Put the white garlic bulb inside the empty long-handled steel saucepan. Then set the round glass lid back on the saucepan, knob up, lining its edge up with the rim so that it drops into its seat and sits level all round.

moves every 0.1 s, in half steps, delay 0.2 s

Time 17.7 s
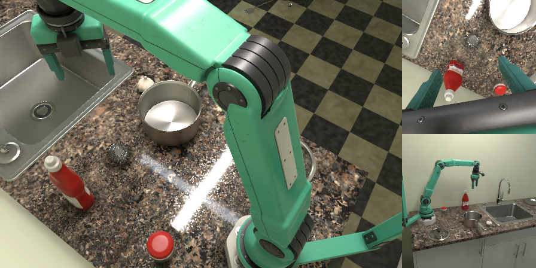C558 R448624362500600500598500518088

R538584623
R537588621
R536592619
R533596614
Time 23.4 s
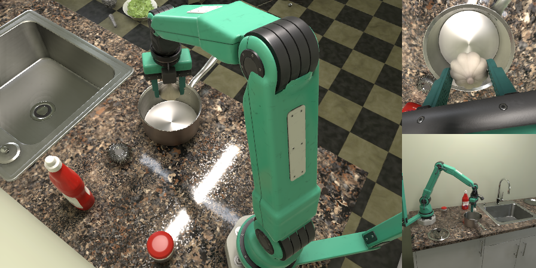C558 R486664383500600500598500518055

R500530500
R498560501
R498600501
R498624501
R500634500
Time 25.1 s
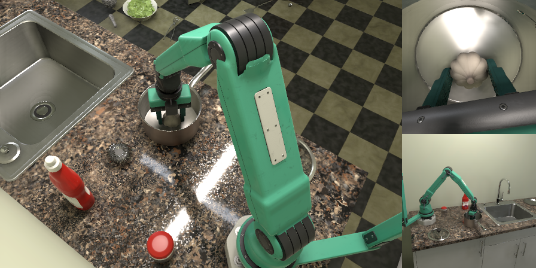C558 R485696383500600500598500518076

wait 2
R500472500
R500440500
R500400500
R505374497
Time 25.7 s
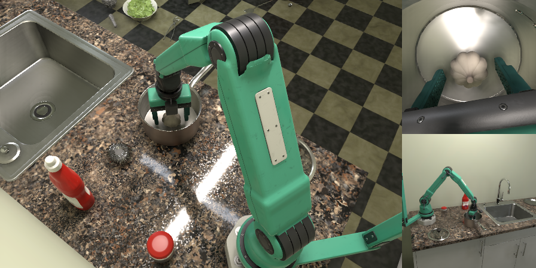C558 R486695383500600500598500518078

R524362489
R550366479
R583390468
R611420457
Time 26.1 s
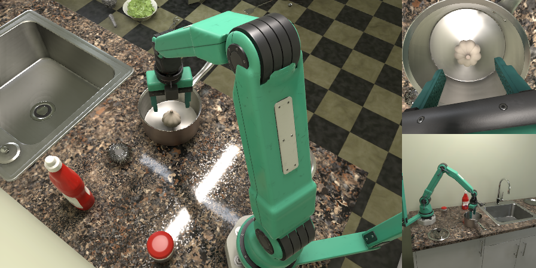C558 R488674382500600500598500518078

R631452448
R640474444
R646488442
R648496441
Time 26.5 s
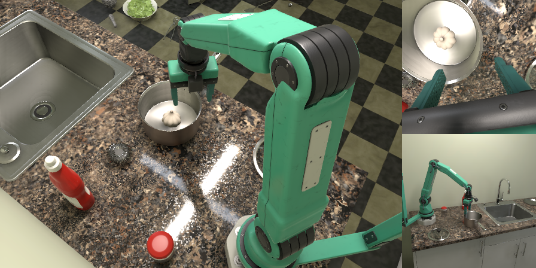C558 R506663375500600500598500518078

R648500441
R647502440
R647502440
R648504441
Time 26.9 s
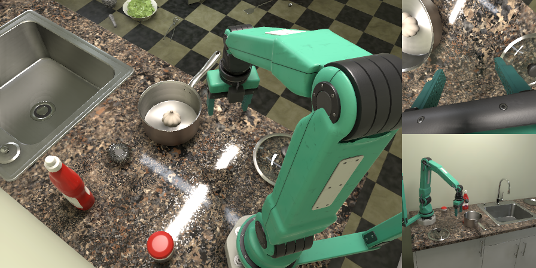C558 R526663367500600500598500518078

R648512441
R645524443
R633550447
R614576454
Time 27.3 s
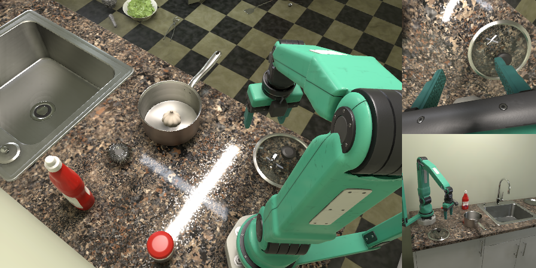C558 R549663358500600500598500518078

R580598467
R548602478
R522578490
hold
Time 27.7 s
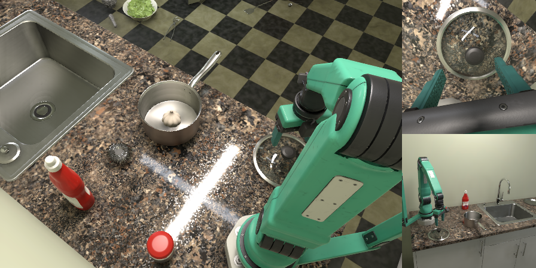C558 R565674352500600500598500518078

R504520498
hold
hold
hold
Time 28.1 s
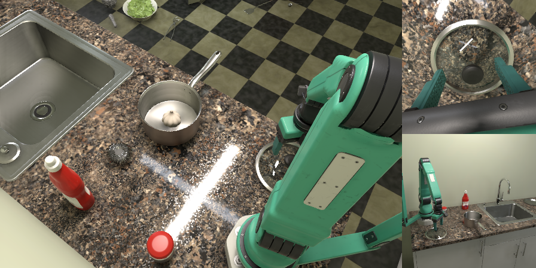C558 R567682351500600500598500518078

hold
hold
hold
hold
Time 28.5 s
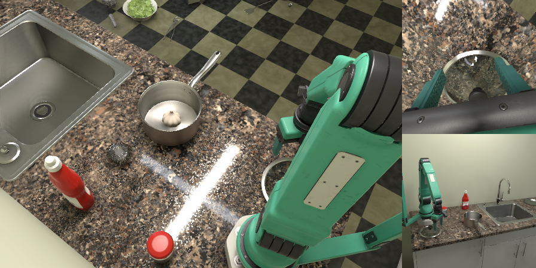C558 R567682351500600500598500518078

R502500492498504501500
R506500481496510502500
R509500466492522502500
R512502452489534504500
R514502442485542506500
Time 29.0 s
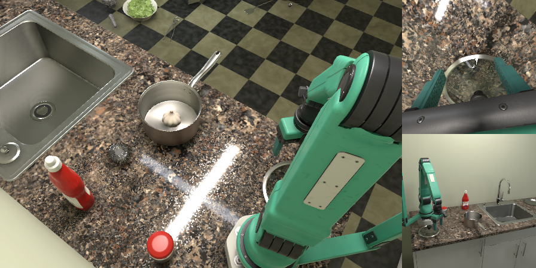C558 R567682349500600499599501515078

R516504434485546506500
R514508431483546507500
R513514429483546507500
R509522433480546509500
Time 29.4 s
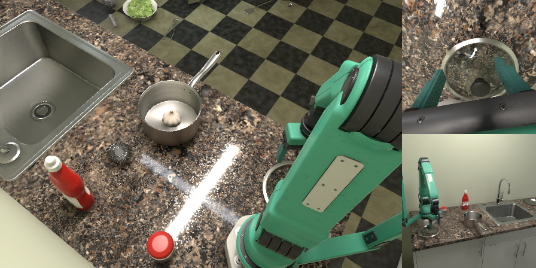C558 R570682341496600492600503494078

R504526441477548508500
R498530455479548507500
R493530467480548504500
R493526479480546502500
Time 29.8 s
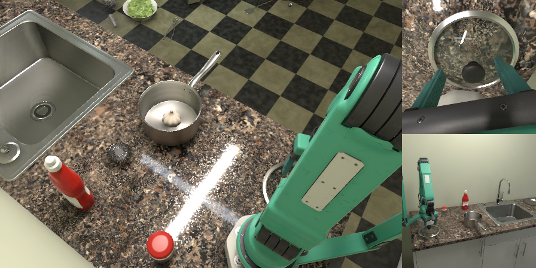C558 R572685331490598485596505472078

R493522488483544498500
R496514493487532498500
hold
hold
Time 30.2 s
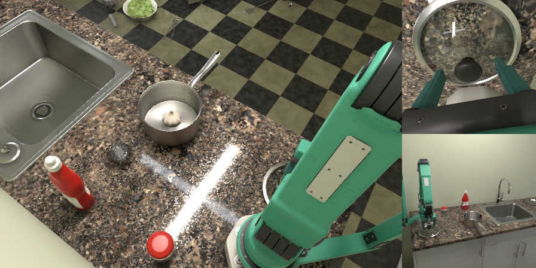C558 R571690327484596477584502446078

hold
hold
hold
R500500500500500500460
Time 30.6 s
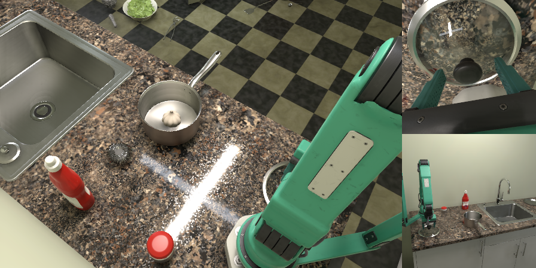C558 R571690327483596476581500442078

R500500500500500500460
R500500500500500500460
R500500500500500500460
R500500500500500500490
R498500501500500500490
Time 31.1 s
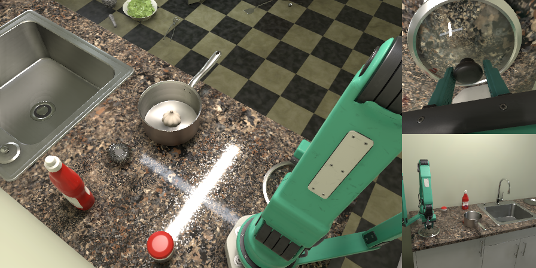C558 R571690327483596476581500442041

R498500501500500500490
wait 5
R496482505500496500500
R492460511500492500500
R490430519500488500500
R484408525500484500500
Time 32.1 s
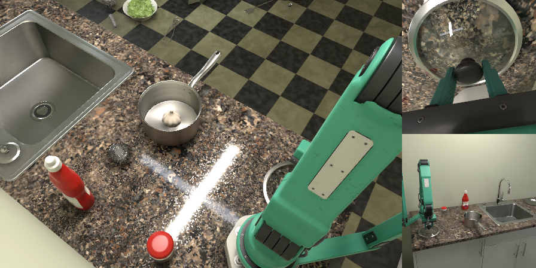C558 R570690327483596476581500442040

R478394530500480500500
R471390534500474500500
R460396540500468500500
R450404546500460500500
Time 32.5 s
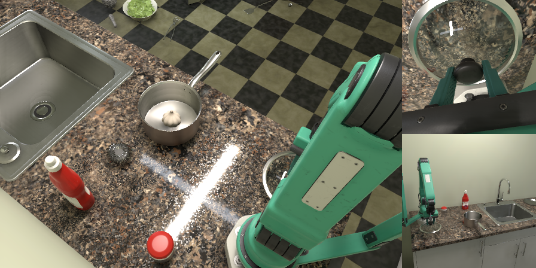C558 R568678330485596475586500448040

R435418552500454500500
R425432555500450500500
R415448558500448500500
R412460560500446500500
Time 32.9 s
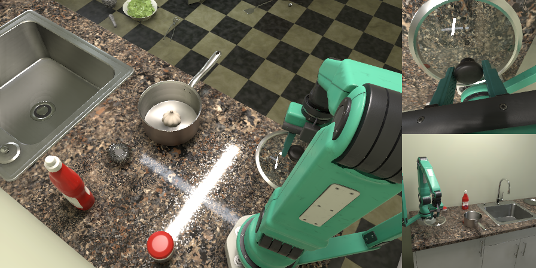C558 R559662338491596472595500469040

R406474561500446500500
R404484562500448500500
R401492561500452500500
R401498561500456500500
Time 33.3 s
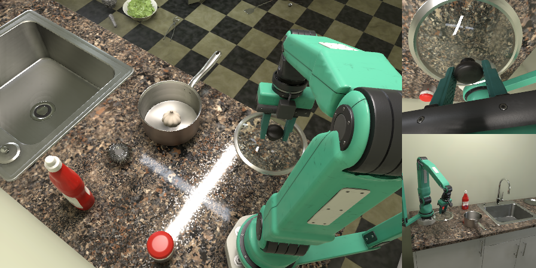C558 R547656346498596471600500493040

R399500562500460500500
R399502565500462500500
R397502566500464500500
R397502566501468502500
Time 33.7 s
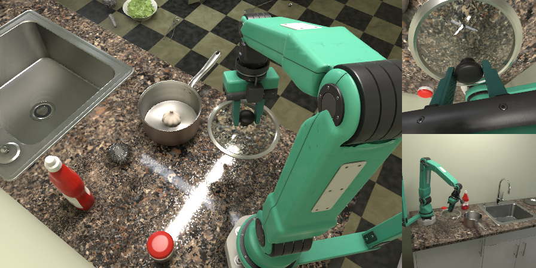C558 R531655355505596471599500517040

R396502564501470502500
R396502564500474500500
R396502564500476500500
R396504564500478500500
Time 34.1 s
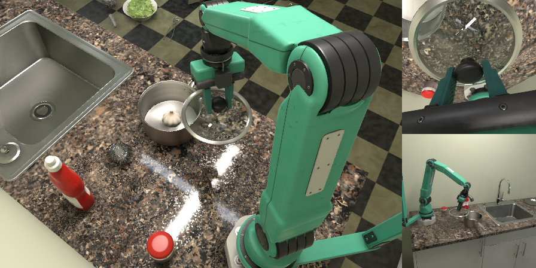C558 R513655366511596473593500536040

R396508564501478502500
R399512560501480502500
R413520553501484502500
R430526543500490500500
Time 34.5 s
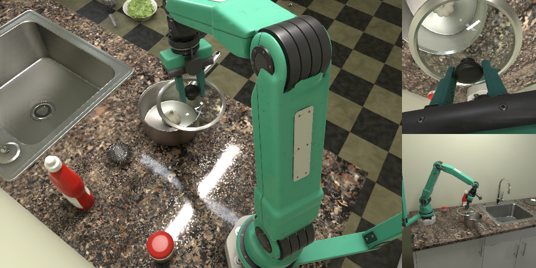C558 R499655374514595474589500546040

R456522529500494500500
hold
hold
hold
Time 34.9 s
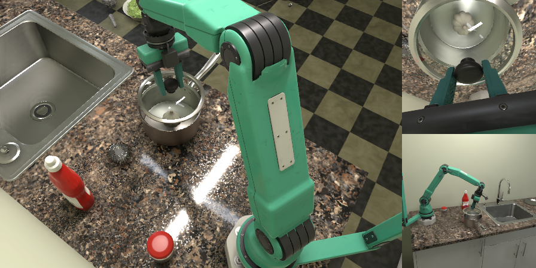C558 R487658381515595475585500552040

R498500501
hold
R500502500
R500520500
R502538499
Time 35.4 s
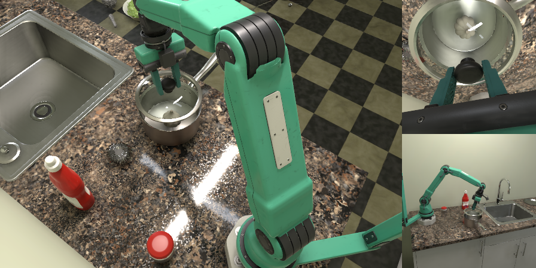C558 R486659382515596475585500552040

R501546497
R501544497
R502534499
R500528500
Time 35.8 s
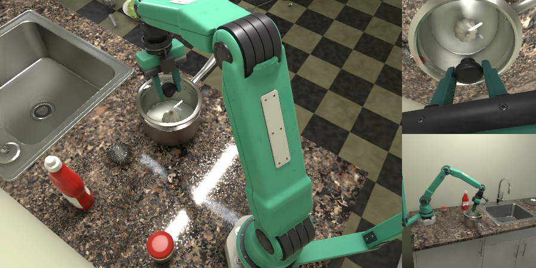C558 R486665382515596475585500552040

hold
hold
R500502500
hold
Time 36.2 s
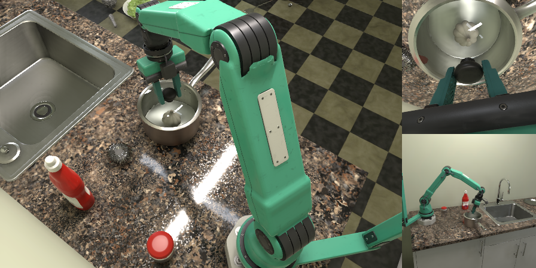C558 R486669382515596475585500553040

hold
R499504498500500500538
hold
hold
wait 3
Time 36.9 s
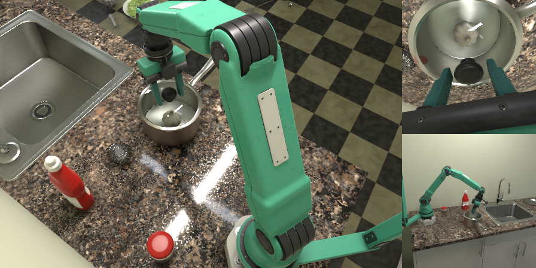C558 R486669382515596475585500552066

R500484500
R500458500
R500420500
R498388501
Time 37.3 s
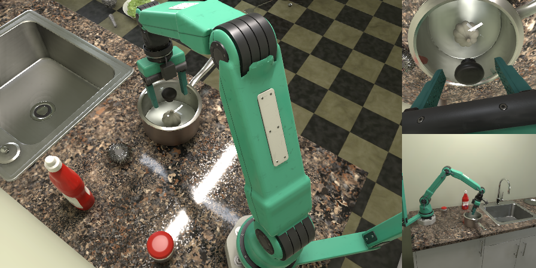C558 R486668382515596475585500552078

R500372500
R500372500
R502398499
R500436500
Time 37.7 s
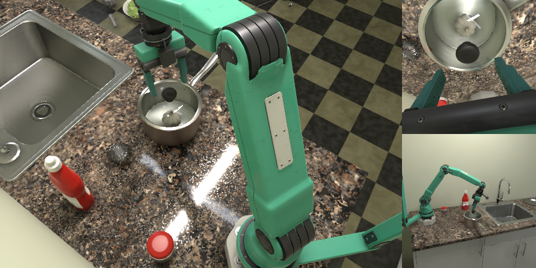C558 R486655382515596475585500552078

R500468500
R500488500
hold
hold
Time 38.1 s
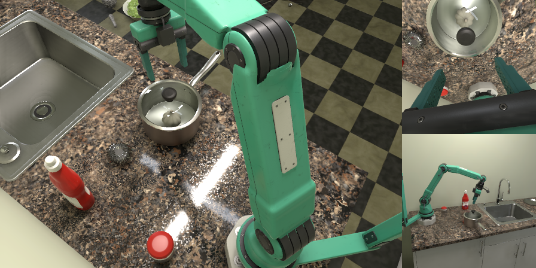C558 R486642382515596475585500552078

hold
hold
hold
hold
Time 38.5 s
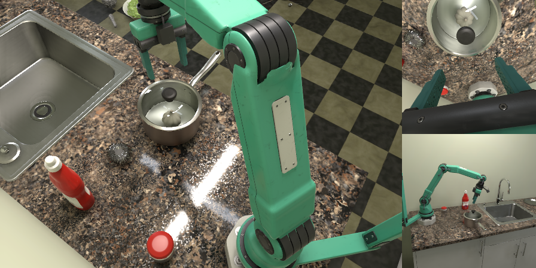C558 R486642382515596475585500552078

hold
hold
hold
hold
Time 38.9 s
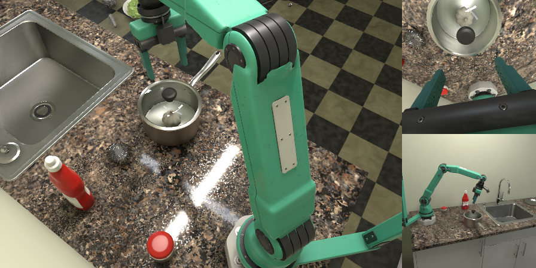C558 R486642382515596475585500552078

done
